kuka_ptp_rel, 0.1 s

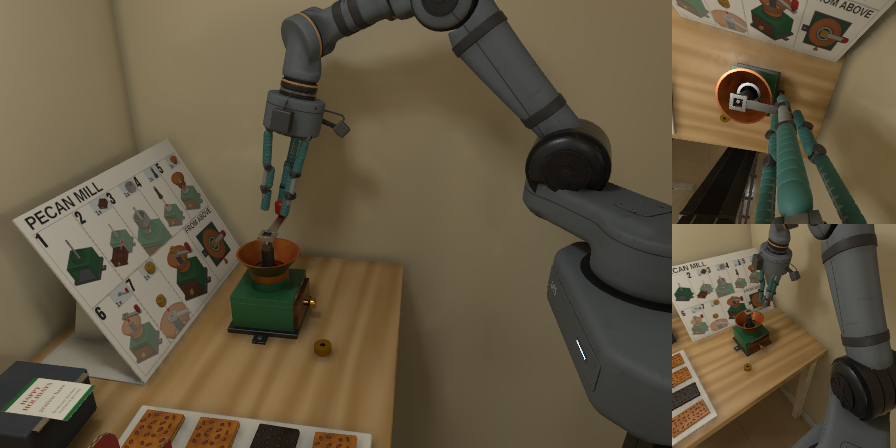R joints 60 -42 35 79 -8 68 -96, 599 -233 190, 20 10 -97, 81 -58 10, 28. Torso joints 808. Camera 361 590 544, 14 -90 -42, -99 -16 0

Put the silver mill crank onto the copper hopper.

PTP_REL {A1 0.12, A2 -0.02, A3 0.01, A4 0.13, A5 0.12, A6 -0.16, A7 -0.10}
GRIP(0.0)
